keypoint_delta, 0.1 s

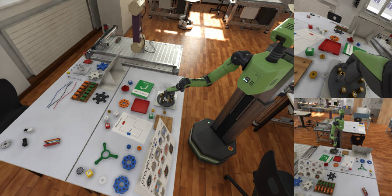R 230 970 886, -9 98 -19, -90 0 44, 3, tips 16 34 124, 15 61 125, 7 44 66, -10 42 59. Base. Camera 1789, 2 74 67, 100 -3 0

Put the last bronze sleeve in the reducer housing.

R498501501497500501505500497t501504499i500495499m500500501r500500500 B500500500
